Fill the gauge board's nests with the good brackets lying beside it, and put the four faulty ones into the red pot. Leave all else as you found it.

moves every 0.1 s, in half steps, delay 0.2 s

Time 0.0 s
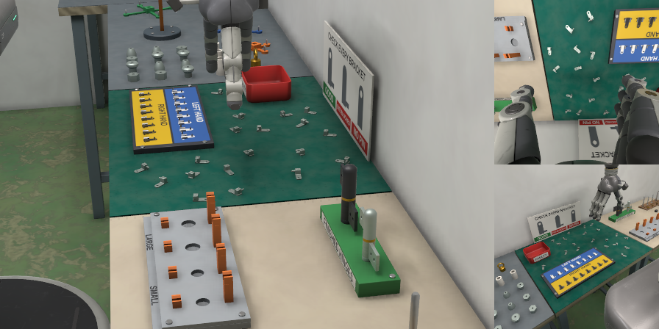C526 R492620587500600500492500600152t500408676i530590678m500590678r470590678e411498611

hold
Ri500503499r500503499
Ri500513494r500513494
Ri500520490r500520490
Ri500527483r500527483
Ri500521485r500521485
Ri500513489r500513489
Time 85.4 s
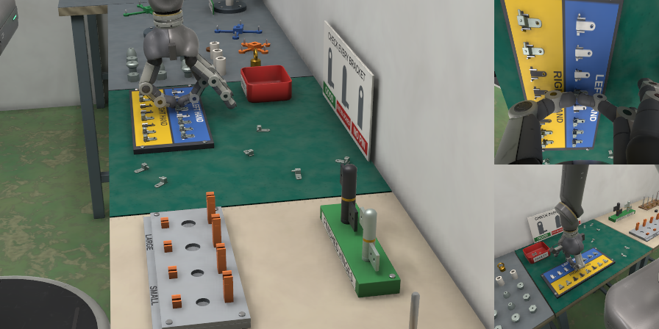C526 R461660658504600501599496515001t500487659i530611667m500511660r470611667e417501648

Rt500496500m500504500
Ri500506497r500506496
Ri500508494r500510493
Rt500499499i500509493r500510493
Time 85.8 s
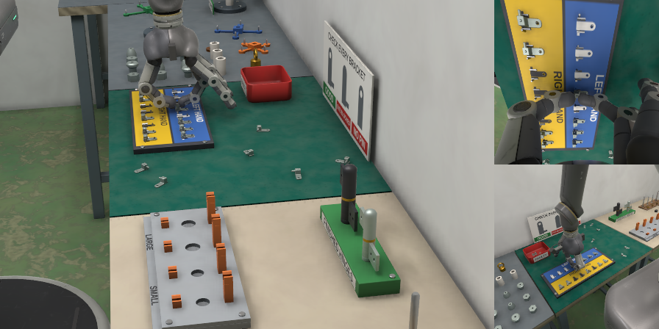C526 R460660658504600501599496515006t500484659i530612666m500514661r470611667e417501648

Rr500508494
R500490500m500500499
R503478497499498498500i500505496r500502498
R522472484499484498500i500505496
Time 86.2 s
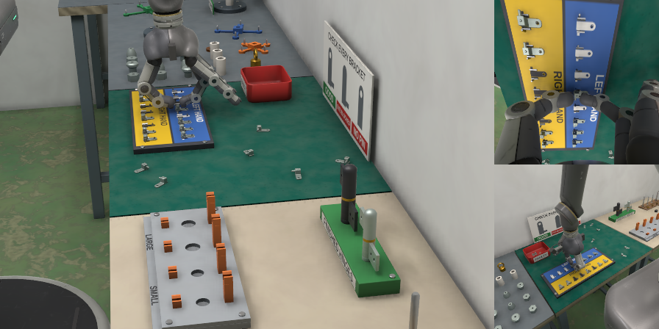C526 R460660658504600501599496515009t500483658i530619662m500515661r470623658e417501647

R544474468497466499500i500504496r500501499
R571484448494448500500r500504497
R586496437493434498500i500503497
R593502431494430496500i500503497r500502498
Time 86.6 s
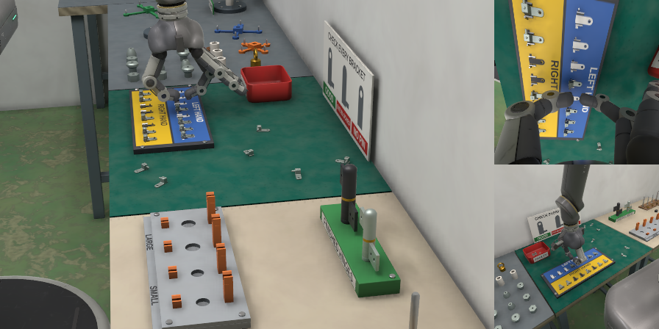C526 R467654653506600500594495533009t500483658i530622659m500515660r470622660e417500641

R595502430494430494500
R593502431494428494500
R591504433496428493500i500503497
R593504431497428491500
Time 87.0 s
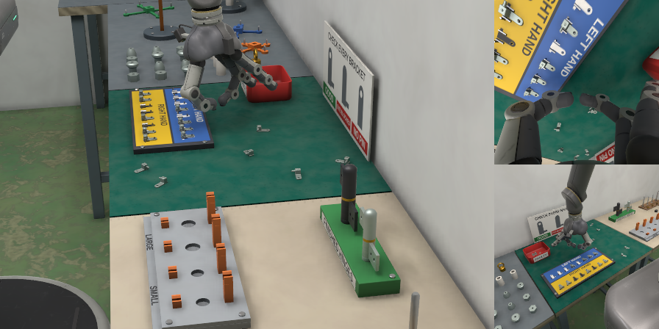C526 R488655638509600499564495577009t500483658i530620661m500515660r470625656e425507626

R592504429499428490500i500503497
R591504431499430492500
R589506434499432492500i500503497
R586506437501434491500i500503497e515580406
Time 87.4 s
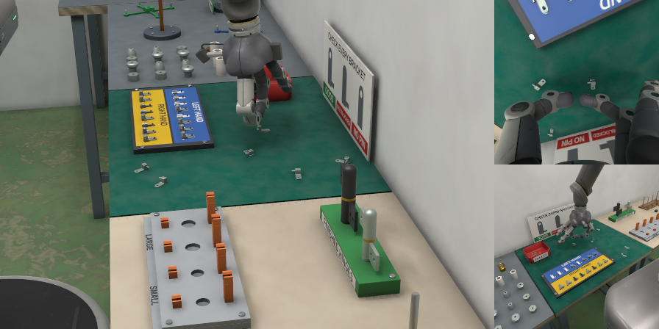C526 R508655622513599503514495599009t500483658i530619662m500515660r470625657e431519607

R584506438503434490500i500506494e510600397
R581506439503438490500e509612408
R574506445503444490500e512612435
R570504451502450493500e516608465
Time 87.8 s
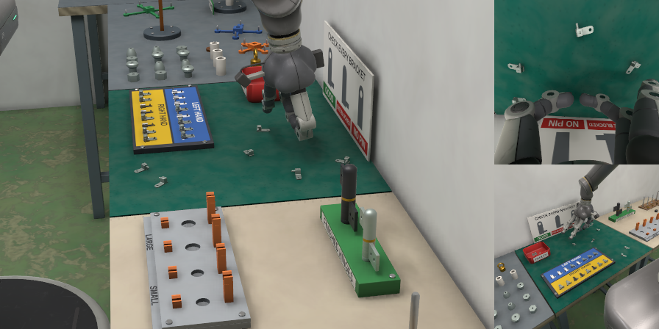C526 R527657608515598512463495593009t500483658i530618663m500515660r470625657e434540587

R560506454503456495500e524598496
R550510462503464495500
R531506479501478496500
hold
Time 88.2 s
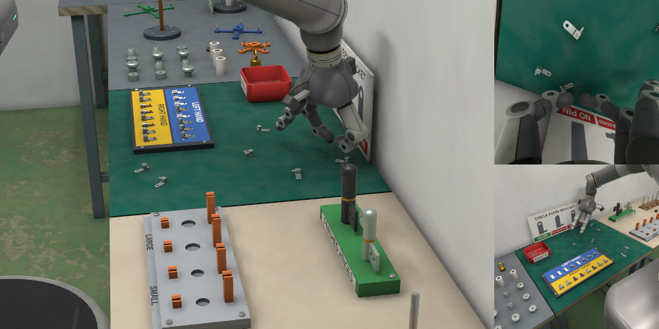C526 R541658598513597520432494573009t500483658i530619662m500515660r470625657e439562585

hold
R500500500499500498500
hold
hold
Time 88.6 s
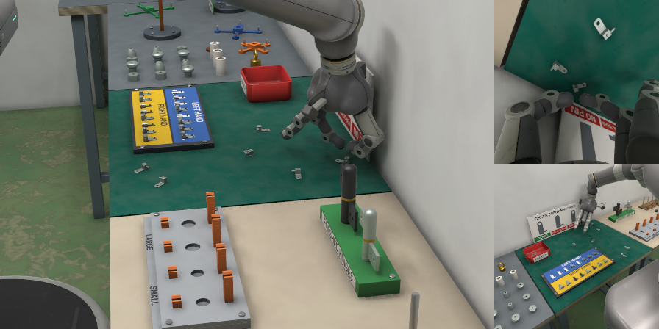C526 R543659596513597521428495569009t500483658i530619662m500515660r470625657e440564586

R501512502
R499528504
R499528504
R501514502
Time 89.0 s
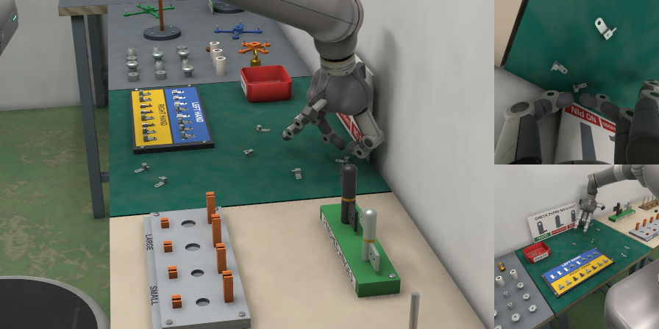C526 R543661596513597521427495569009t500483658i530619662m500515660r470625657e440565586

R500504500
Rt500503500m500497500
Rt500505500m500495500
hold
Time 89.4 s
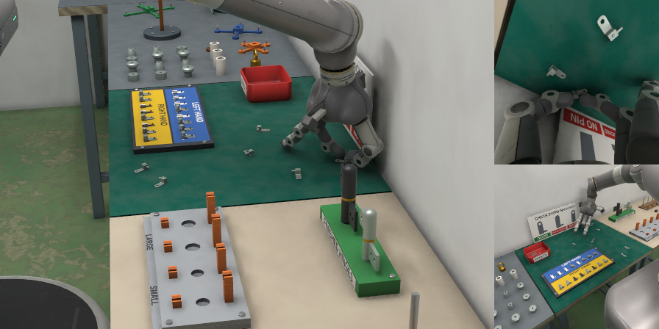C526 R543664597513597521427495569009t500483658i530619662m500515660r470625657e440567586

Rt500501500m500499500
Rt500500499i500505496m500497498r500497502
R500500500i500502498r500494505
Rt500501499i500499500m500496498r500493506
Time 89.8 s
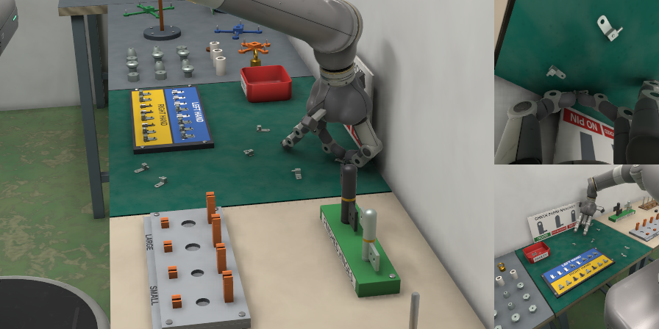C526 R544664597513597521427495569003t500486658i530619662m500512660r470625657e440566586

Ri500498502m500498499r500494505
R500498500r500493506
R500488500i500502498r500494505
R498478501500502500500i500501499r500496503
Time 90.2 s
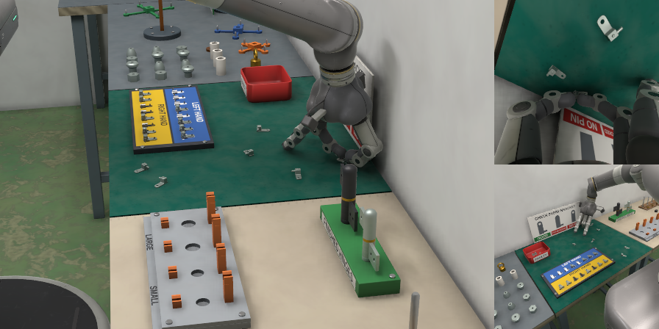C526 R544664597513597521427495569002t500486657i530615665m500511659r470617663e440566586

R482474510500516500500r500501499
R463476521502534499500r500502498
R449480530502546499500r500500499
R440488535503552501500r500497502e468400498
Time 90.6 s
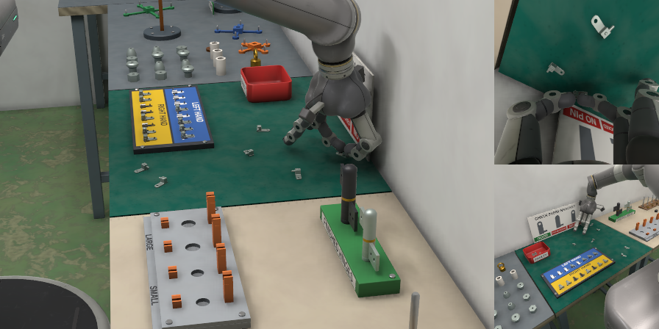C526 R541659598515597519434495575002t500486658i530613667m500511659r470614666e436557582

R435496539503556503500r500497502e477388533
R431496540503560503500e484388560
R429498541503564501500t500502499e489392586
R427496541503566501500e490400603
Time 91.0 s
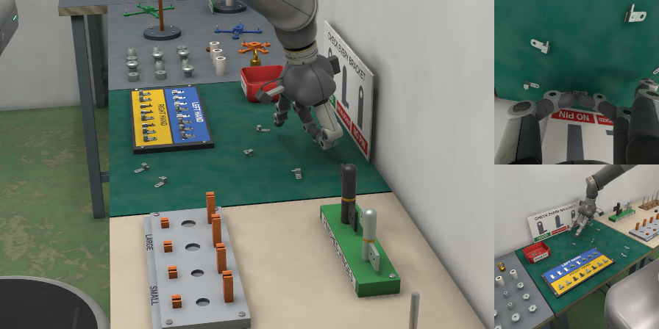C526 R528657606522597513469494595002t500486658i530613667m500511659r470611667e431533587

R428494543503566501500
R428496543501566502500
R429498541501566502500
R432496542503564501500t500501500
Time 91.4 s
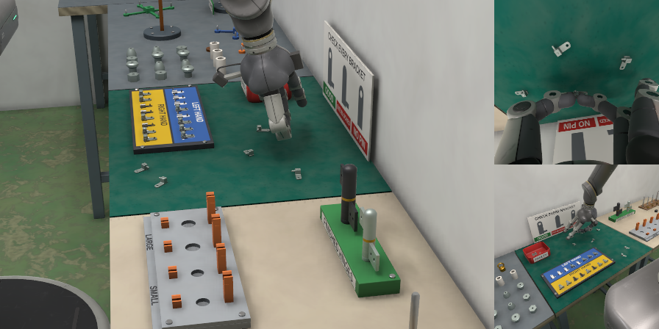C526 R512656615526596503519492598001t500486657i530613667m500511659r470611667e428514610

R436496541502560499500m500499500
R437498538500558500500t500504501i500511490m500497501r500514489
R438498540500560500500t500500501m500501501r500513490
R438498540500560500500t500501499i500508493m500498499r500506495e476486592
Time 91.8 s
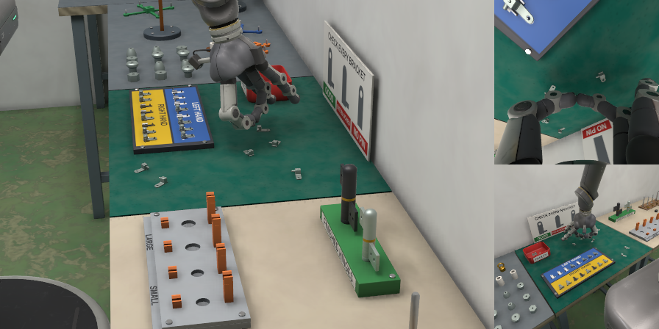C526 R498656623526596492562490578000t500487657i530613666m500509659r470611667e424506633

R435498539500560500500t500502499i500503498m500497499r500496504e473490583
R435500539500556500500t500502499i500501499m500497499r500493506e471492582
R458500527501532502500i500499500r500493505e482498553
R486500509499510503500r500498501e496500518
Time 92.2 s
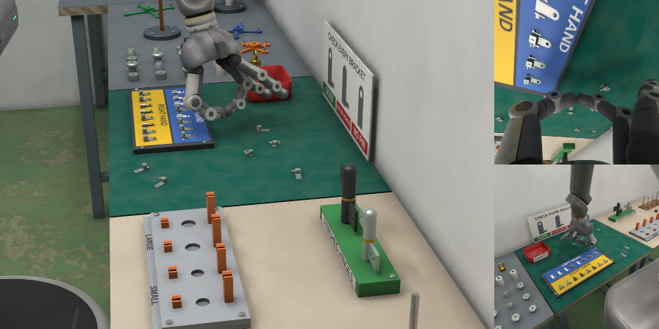C526 R483655632521596483590488542000t500488657i530618663m500509660r470620661e418503653

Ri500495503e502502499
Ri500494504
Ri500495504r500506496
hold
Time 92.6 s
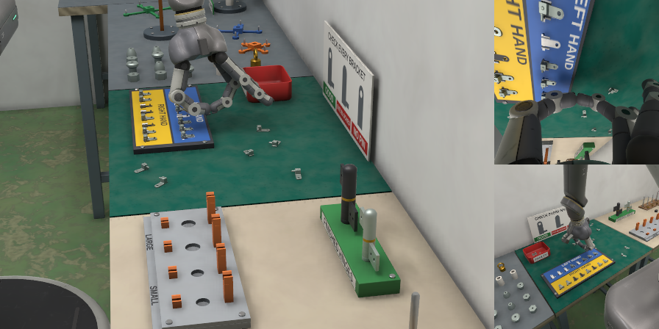C526 R480655634518596480594489533000t500489658i530615665m500509660r470611668e418503655

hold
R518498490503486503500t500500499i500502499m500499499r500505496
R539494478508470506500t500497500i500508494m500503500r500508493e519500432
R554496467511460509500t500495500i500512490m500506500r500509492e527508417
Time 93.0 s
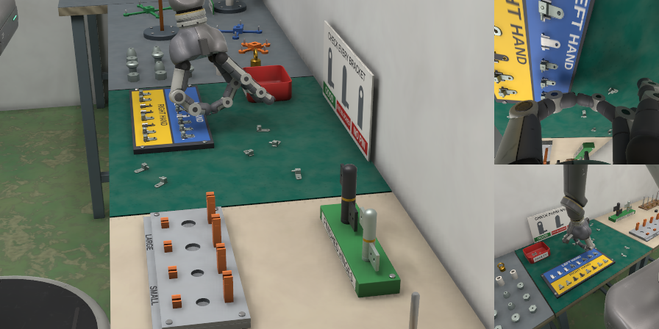C526 R480655634518596481593490535000t500489658i530611668m500509660r470614666e418503652

R560502465510454509500i500511491r500509492e532518409
R562504466510452509500t500497500e534526402
R567506462510448511500e537540397
R574508458511444515500t500499500r500503497e541556397
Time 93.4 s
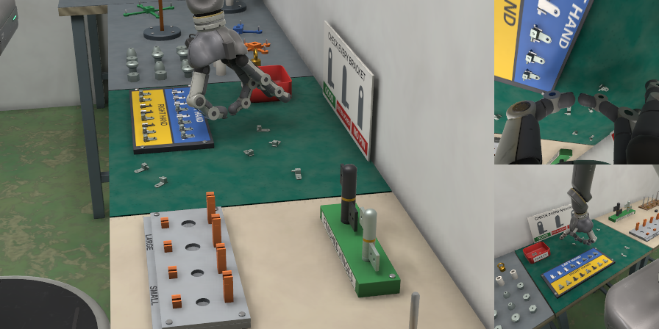C526 R492655628516598492578492562006t500484658i530624658m500514660r470619662e425507633

R574512458510444516500r500503497
R564516464506452513500
R543514477503466508500r500503497
R520506491501484504500
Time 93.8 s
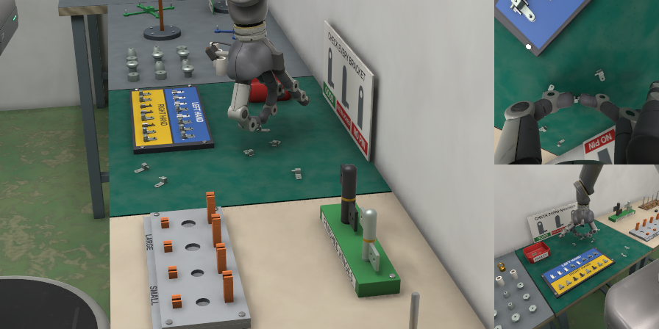C526 R507657619505600504548495588008t500483657i530625657m500515660r470619662e434521615

Rr500503497
R500500500r500503497
hold
R501506502r500505496
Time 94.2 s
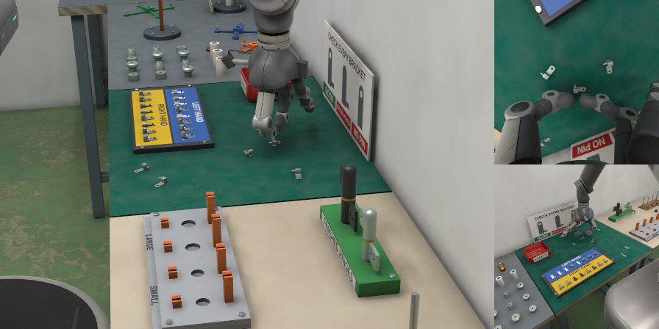C526 R511658617501600505538495592008t500483657i530625657m500515660r470617664e436524614

R501520502499502498500
R501528502r500506495
R498522501r500505496
R500510500499500498500t500505500m500496500r500504496
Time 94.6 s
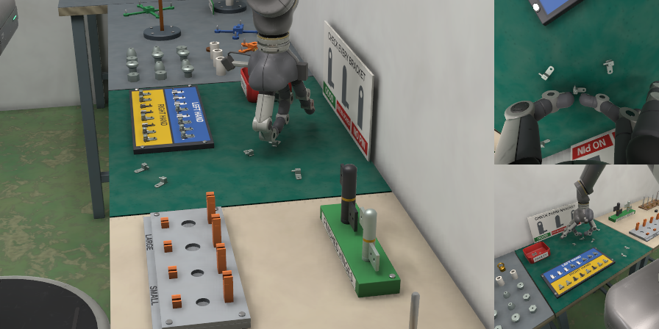C526 R511661617502600505539495592008t500483657i530625657m500515660r470620661e437526614

hold
Rm500496500
Rt500504500m500495500
R499496498t500500499i500499501m500498499
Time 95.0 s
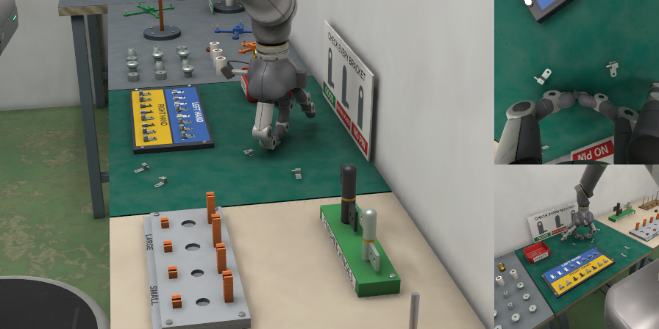C526 R511664617503600504539495592002t500487658i530625657m500512660r470624658e438526614

R500486500i500496504m500497498r500495505
R491476505500504500500t500502499i500494505m500496498r500493506
R468470517500514500500t500503499i500494505r500493506
R441474533500524500500r500496503
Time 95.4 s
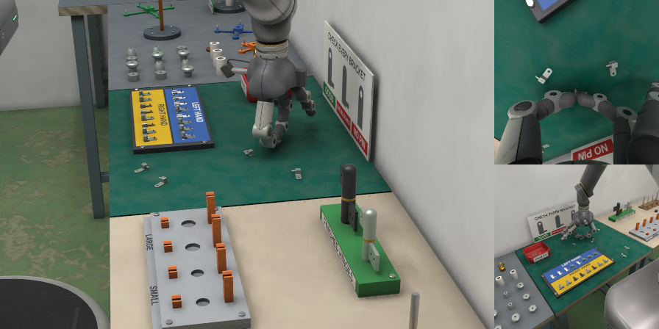C526 R511661617503600504539495592001t500486658i530623659m500511660r470623659e436524614

R416482545500534500500
R400490555501540502500i500501499r500503498
R397492558501544502500
R397494556501544502500
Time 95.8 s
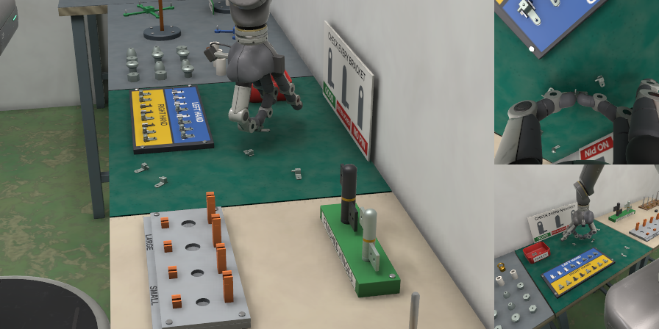C526 R497657625504600504558494582001t500487658i530615665m500511660r470613667e428511622

R397494556500544500500
R397494558500542500500
R397496558501542502500
R397498556499544503500
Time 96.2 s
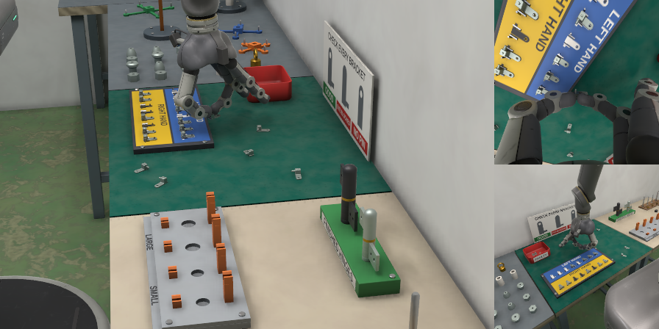C526 R474655638506600503581494558001t500487658i530613667m500511660r470616665e418500634

R397500556499544503500
R404500554501540502500
R425504540501530502500
R451506525501520502500
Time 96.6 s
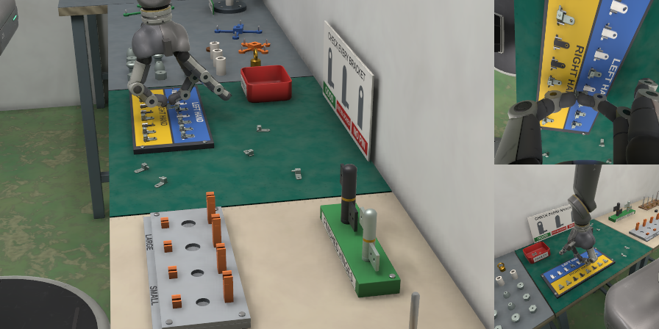C526 R451655650506600501596494528001t500487658i530612667m500511660r470616665e408494647

R479504513501510502500
R495502504
hold
hold
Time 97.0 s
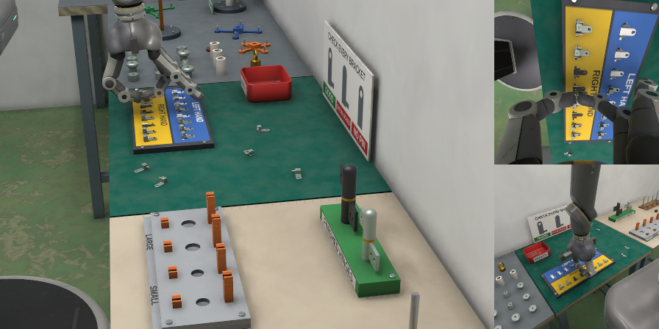C526 R442656655506600500599494515001t500487658i530612667m500511660r470616665e406494651

R499512498
R497524497
R499522498503498501500
R500514500
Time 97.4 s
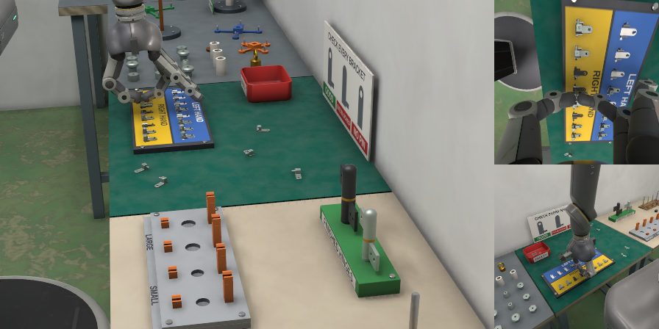C526 R442658655505600500599495515001t500487658i530612667m500511660r470616665e409495651

R499508498500500500500
Rt500502499i500503498m500497499r500501499
Rt500501500i500501499m500499500r500501500
Rt500499500i500501500m500501500
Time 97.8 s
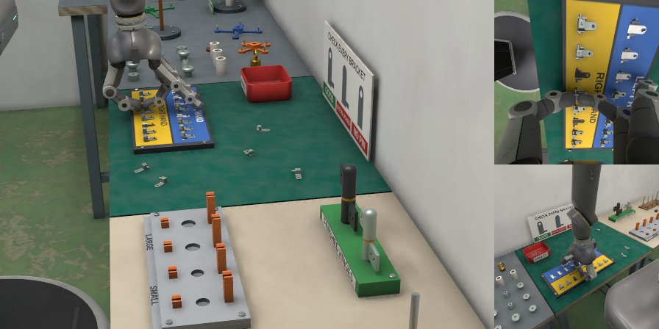C526 R442660655505600501599495516001t500487658i530612667m500511660r470616665e411497650

Rt500497500m500502500r500501499
Rt500496500i500501500m500504500
Ri500499501r500499501
Ri500503498r500502499
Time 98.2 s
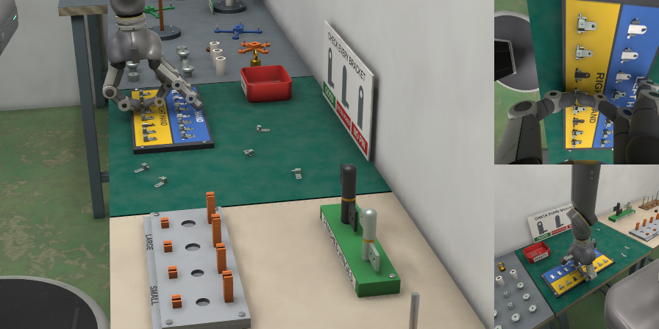C526 R442661655505600501599495516004t500485658i530612667m500512660r470616665e411497650

R500500500i500507495r500505496
R500498500r500506495
R500488500i500506495r500505495
R503478497500502500500i500505496r500505495
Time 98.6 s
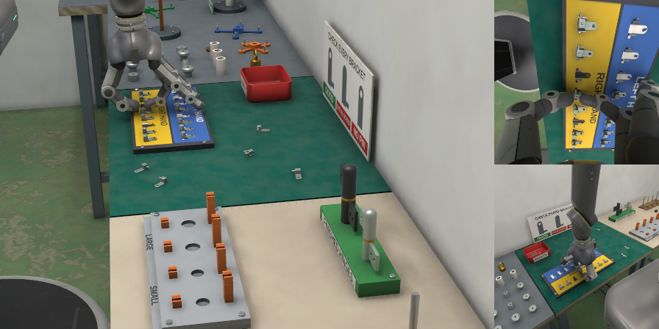C526 R442661655505600501599495516009t500483658i530616664m500515660r470618663e411497650

R519474481500514500500i500505496r500505496
R542474462500526500500i500505496r500503497
R567484441500540500500i500504496r500503497
R583496428500550500500r500505496
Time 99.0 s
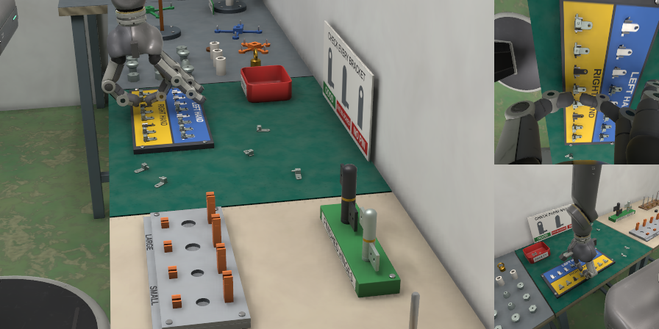C526 R445656652505600500599495509009t500483658i530621660m500515660r470620661e407494648

R588502422500552500500r500503497
R589502421499552498500r500503497
R588502422499554498500r500505496
R588502424500554500500
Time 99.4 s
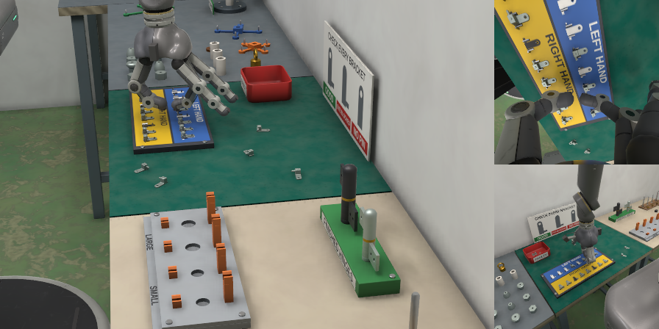C526 R463655636505600499596495472009t500483658i530625657m500515660r470619662e415499644

R589502421500554500500r500503497
R588504422497552499500r500504496
R588506422497552499500r500505496
R590506423499554498500r500505496
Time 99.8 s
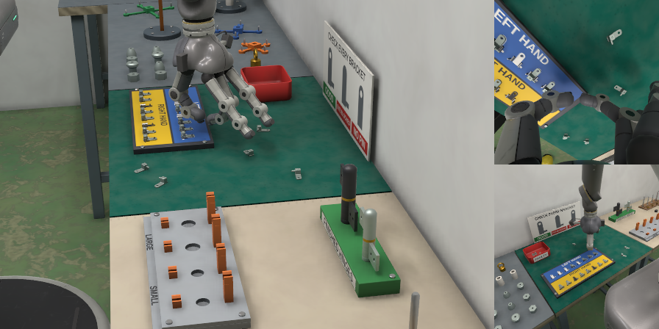C526 R482655619503600497576496435009t500483658i530625657m500515660r470620661e426509642

R589504421499554498500r500504496
R588504422499552498500r500501499
R588506424499552498500
R586508424499552496500r500503497
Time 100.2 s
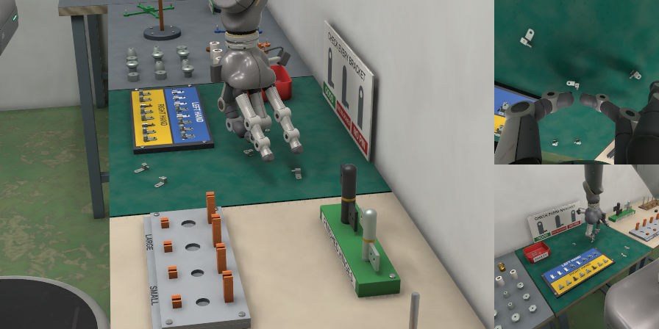C526 R502656601501600496544496410009t500483658i530625657m500515660r470623658e438523638

R570508438499542496500
R550508455499528498500
R526504478499514498500
R508500493
